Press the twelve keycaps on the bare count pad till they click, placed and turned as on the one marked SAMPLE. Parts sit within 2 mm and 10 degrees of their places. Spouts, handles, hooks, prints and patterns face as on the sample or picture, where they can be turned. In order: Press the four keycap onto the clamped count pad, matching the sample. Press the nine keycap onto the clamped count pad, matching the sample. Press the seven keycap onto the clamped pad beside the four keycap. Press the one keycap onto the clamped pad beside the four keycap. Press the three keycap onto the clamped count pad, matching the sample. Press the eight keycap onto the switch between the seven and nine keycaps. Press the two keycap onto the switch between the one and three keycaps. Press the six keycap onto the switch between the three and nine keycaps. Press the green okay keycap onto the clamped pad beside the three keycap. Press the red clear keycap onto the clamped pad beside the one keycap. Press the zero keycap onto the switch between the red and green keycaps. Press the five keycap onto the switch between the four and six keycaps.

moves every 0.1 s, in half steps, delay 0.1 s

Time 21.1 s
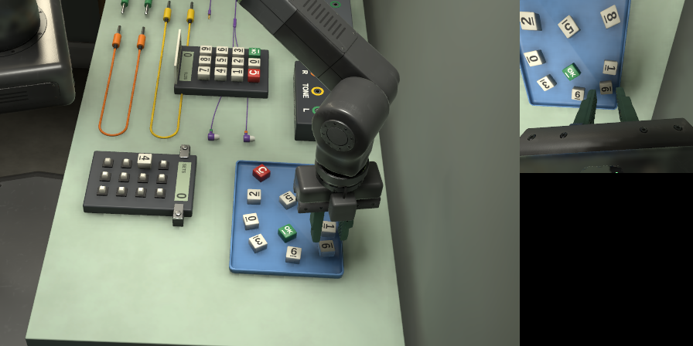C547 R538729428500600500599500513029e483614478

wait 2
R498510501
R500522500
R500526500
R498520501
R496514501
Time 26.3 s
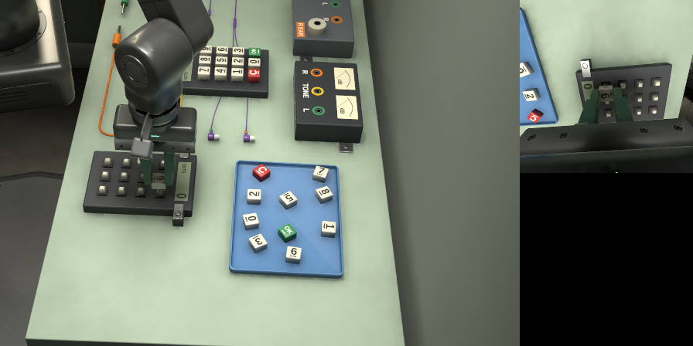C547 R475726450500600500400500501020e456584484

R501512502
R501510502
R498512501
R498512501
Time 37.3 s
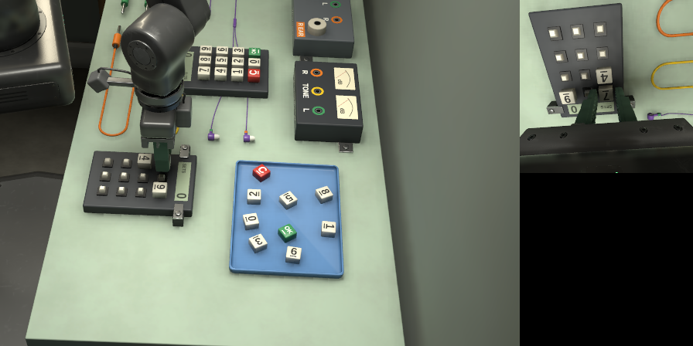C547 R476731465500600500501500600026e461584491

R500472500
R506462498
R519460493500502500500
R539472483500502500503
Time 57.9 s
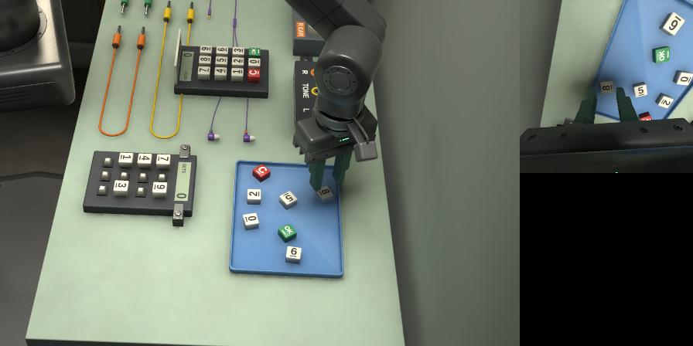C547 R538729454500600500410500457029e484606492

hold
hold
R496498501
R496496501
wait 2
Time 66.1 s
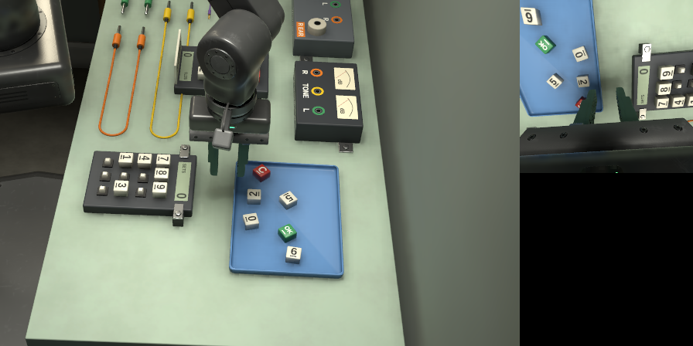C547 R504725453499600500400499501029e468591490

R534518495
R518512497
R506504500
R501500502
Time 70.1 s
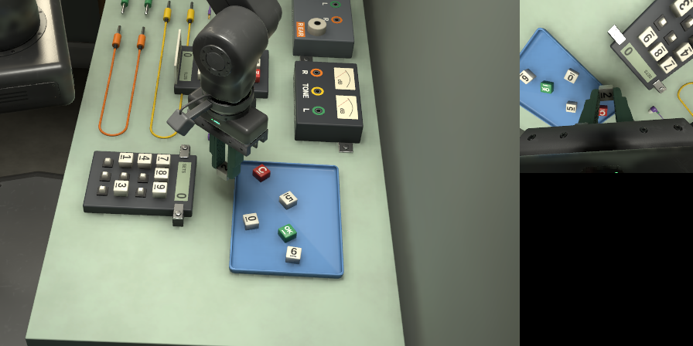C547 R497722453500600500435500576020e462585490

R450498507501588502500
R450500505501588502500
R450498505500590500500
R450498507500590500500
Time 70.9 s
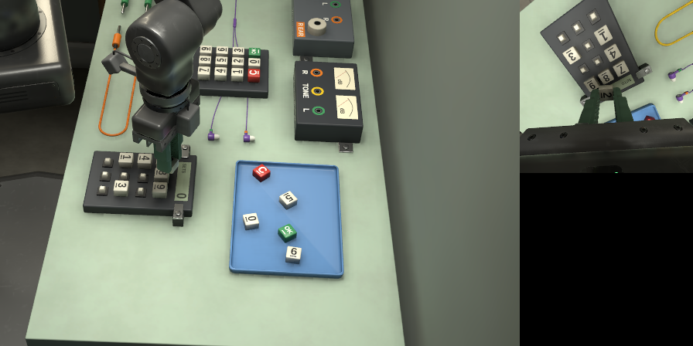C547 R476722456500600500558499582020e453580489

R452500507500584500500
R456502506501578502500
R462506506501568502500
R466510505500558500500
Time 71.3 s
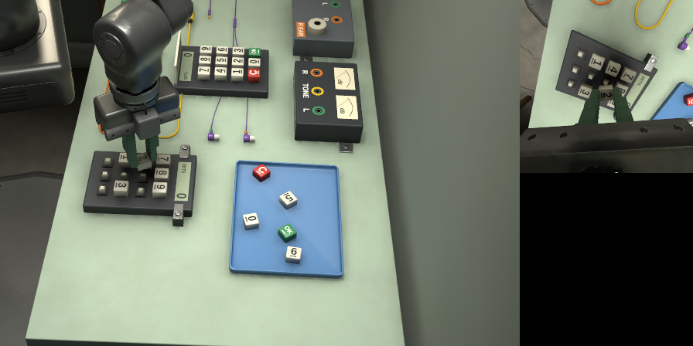C547 R466723457500600500594500535020e450579488

R472512505498546501500
R480510503498536501500
R486508504500524500500
R490506503500514500500
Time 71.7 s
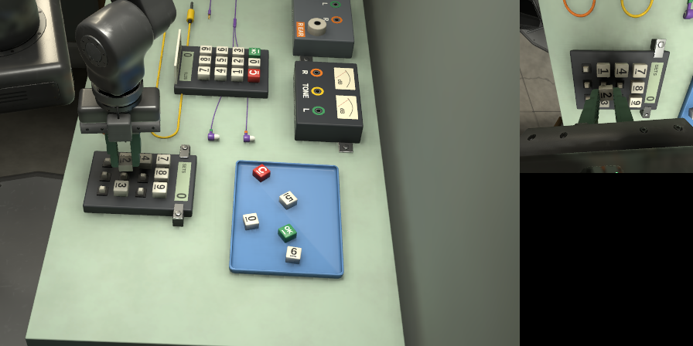C547 R461725457500600500600500503020e450579486

R496504501500506500500
hold
R501498502
hold
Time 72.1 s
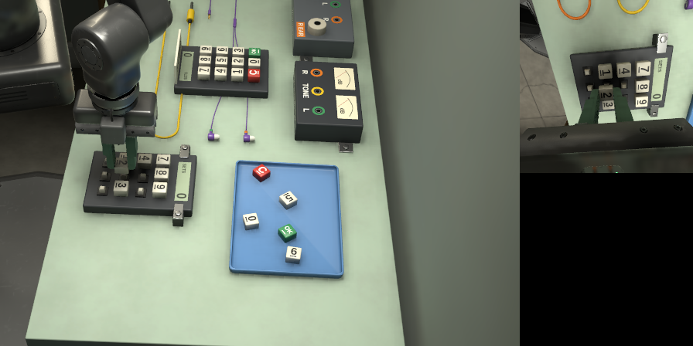C547 R461726457500600500600500499020e450580486

hold
hold
hold
R501500502
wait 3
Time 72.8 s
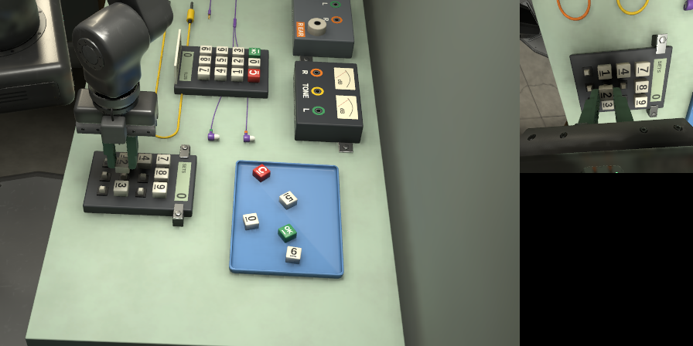C547 R461726458500600500600500499020e450580486

R498504501
R498510501
R500514500
R501512502
R499510502
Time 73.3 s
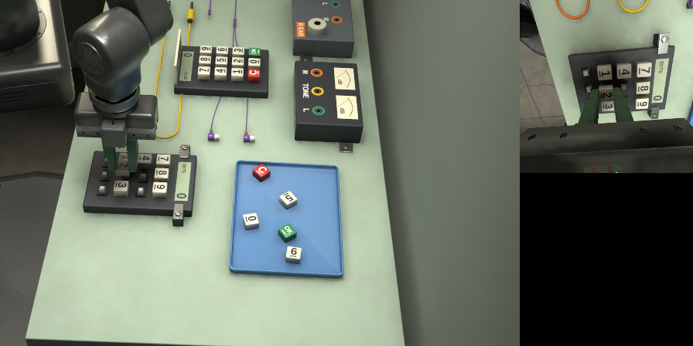C547 R461728457500600500600500499020e452582484

R499512502
R498514501
R498518501
R498520501
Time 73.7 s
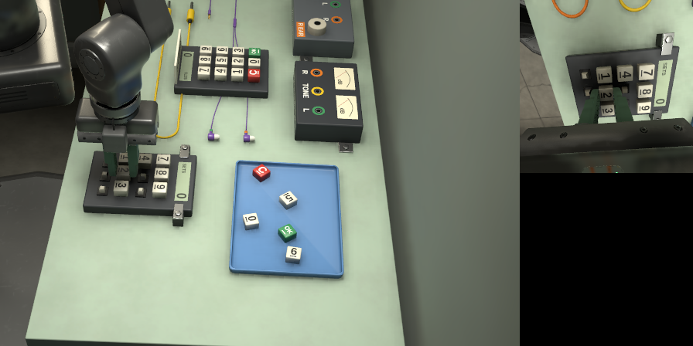C547 R461731457500600500600500499020e454583483

R499526502
hold
hold
R499512502
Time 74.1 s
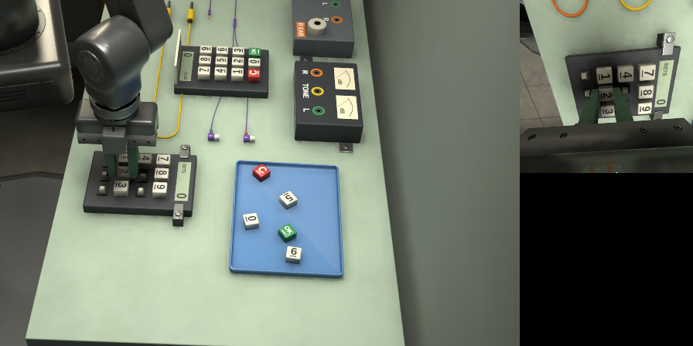C547 R461731457500600500600500499020e455584483

R499502502500500500510
R499498502500500500506
hold
hold
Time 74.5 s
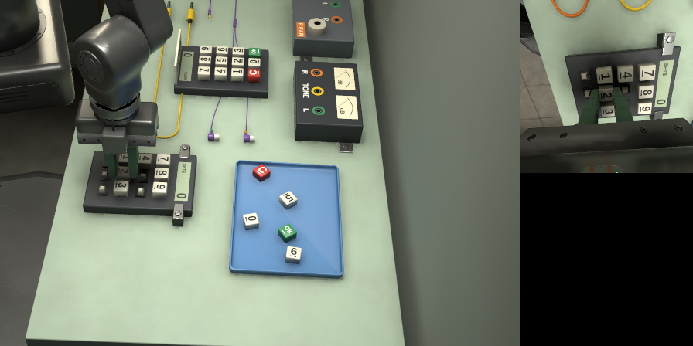C547 R461731457500600500600500499023e454584483

R499496502
R501486502
R500472500
R505462497
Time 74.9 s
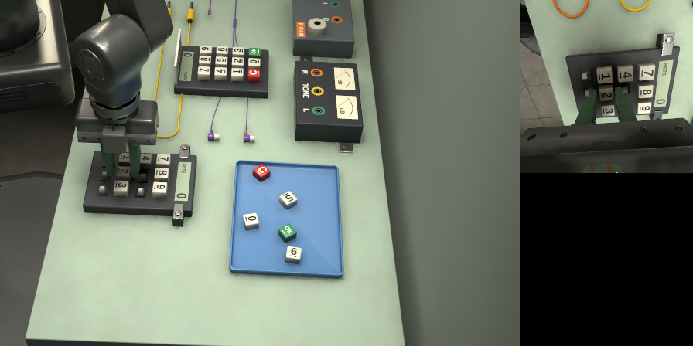C547 R461729457500600500600500499026e452581485

R516460491500502500500
R533472485500504500503
R550488476
R570498467500504500500
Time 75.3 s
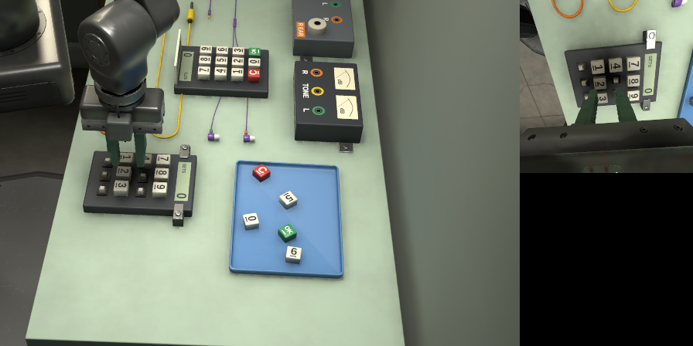C547 R466722455500600500600500497026e450579487

R586500458500506500500
R597498453500506500500
R604498449500506500500
R608500446499506498500
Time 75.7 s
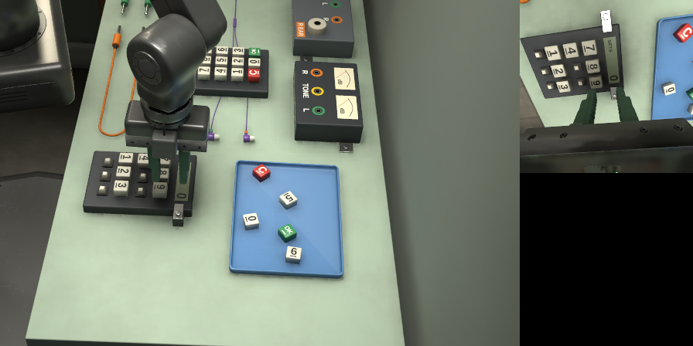C547 R485722445499600500600501493029e458586484

R606500447499506498500
R601502450499506498500
R593506454499506498500
R582512459
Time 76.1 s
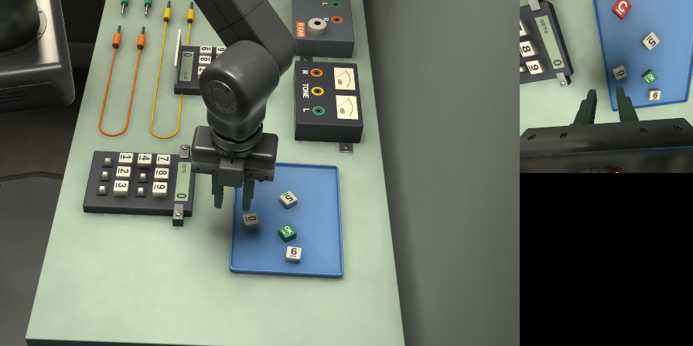C547 R508723434500600500599500489029e468596479

R569516465498504501500
R555520473498504501500
R542520480499504498500
R527516486
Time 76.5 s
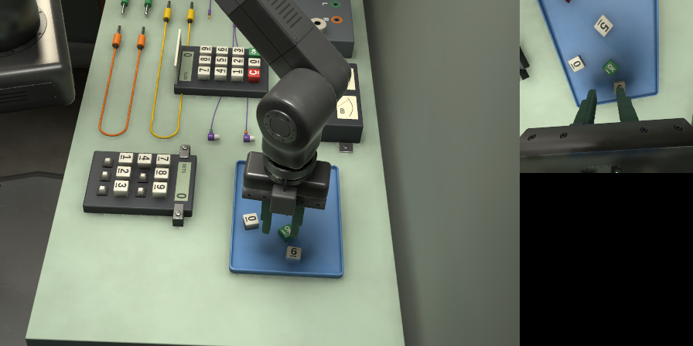C547 R522727427499600500599501486029e476606476

R514510492
hold
R500500500
hold
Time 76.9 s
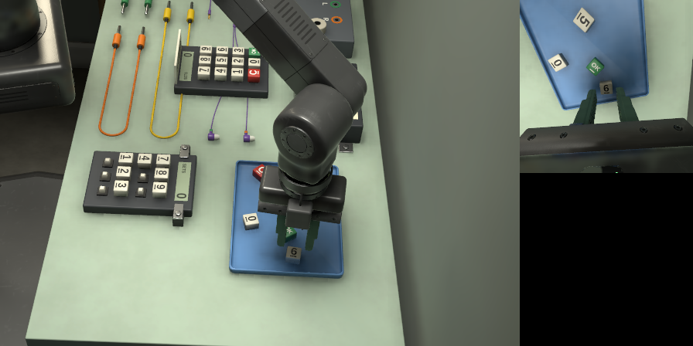C547 R526729425500600500599500485029e477609475

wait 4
R497496503
hold
hold
R498498501
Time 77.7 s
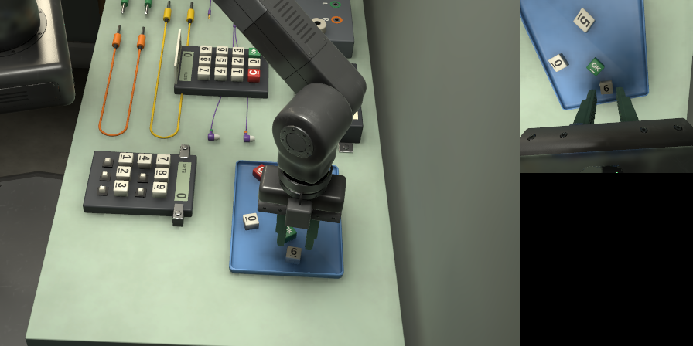C547 R526729425500600500599500485029e477608475

hold
R498504501
R498516499
R498524499
R498524499
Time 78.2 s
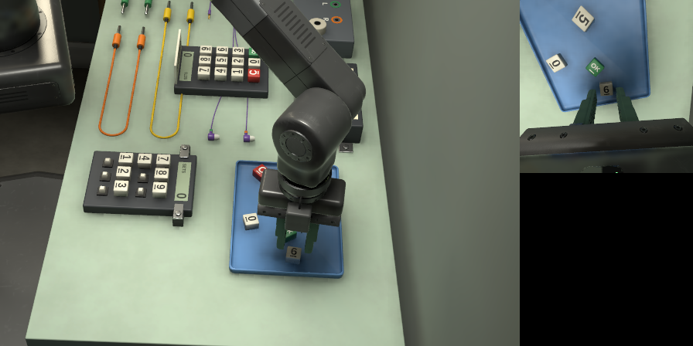C547 R525732425500600500599500485029e478610474

R498518501
R498510501
R499502502
hold
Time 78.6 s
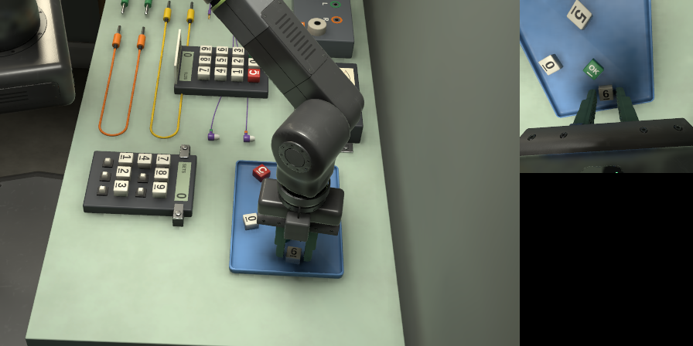C547 R526735424500600500599500485029e479612473

R497498503500500500471
R498498501
R498498501
hold
hold
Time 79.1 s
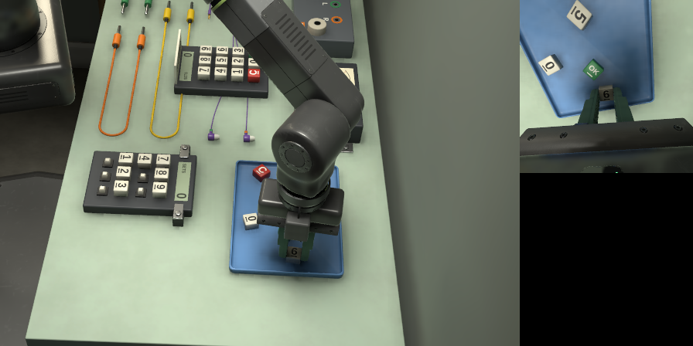C547 R525735425500600500599500485020e479612473

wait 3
R498484501
R496466501
R489450505500506500500
R478446510500514500500
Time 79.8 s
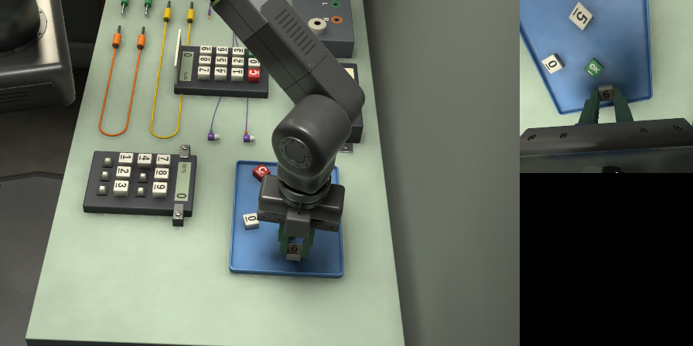C547 R525730425500600500599500484020e477608475

R461454517500526500500
R443468526500538500500
R422484535500554500500
R406494542500566500500
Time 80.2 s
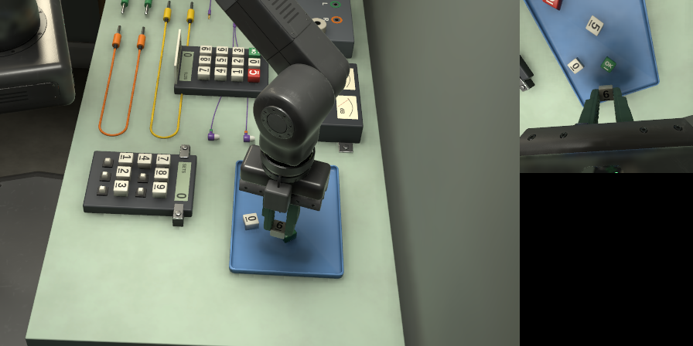C547 R516722429500600500593500462020e469597478

R393498547500576500500
R385498551500582500500
R385500551500580500500
R393502547501574502500
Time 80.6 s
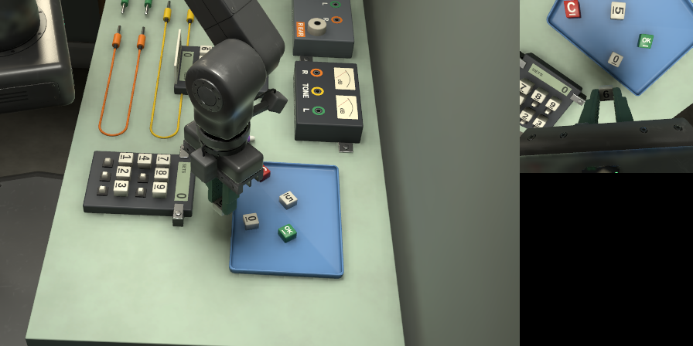C547 R493722439501600500557499418020e459587482

R408506541501566502500
R422510535500556500500
R437510529500544500500
R450510524500534500500
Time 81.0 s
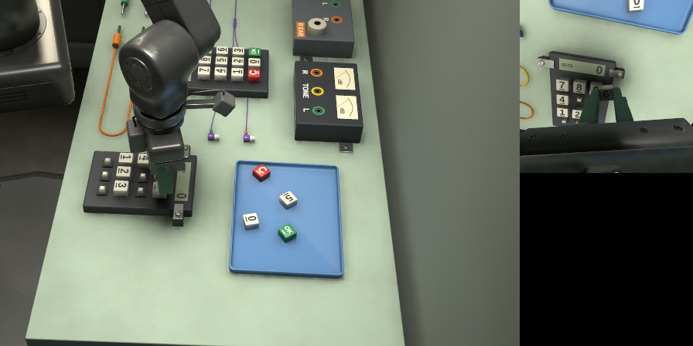C547 R474724447500600500514500401020e453582484

R467508515500524500500
R482506509500514500500
R493504504
R497500503
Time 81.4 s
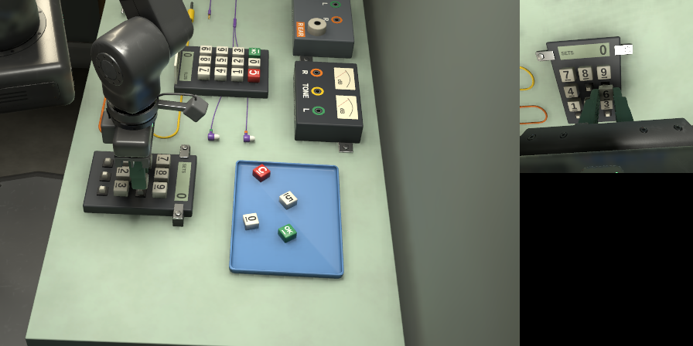C547 R468726450500600500499500400020e452582483

hold
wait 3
R501500502
hold
hold
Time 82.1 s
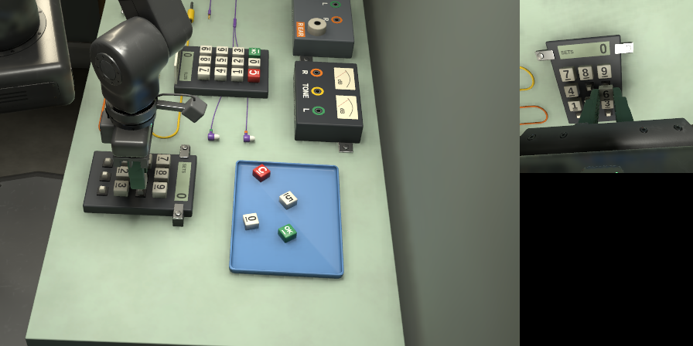C547 R468726450500600500499500400020e452582483

hold
R500506500
R501510502
R499512502
R499512502
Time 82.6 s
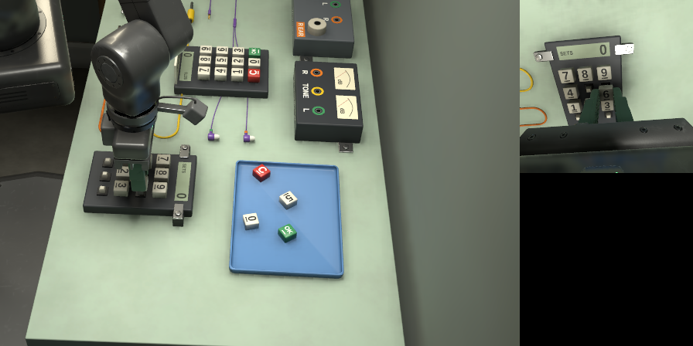C547 R468727450500600500499500400020e453583482

R498512501
R498512501
R499514502
R501516502500502500500
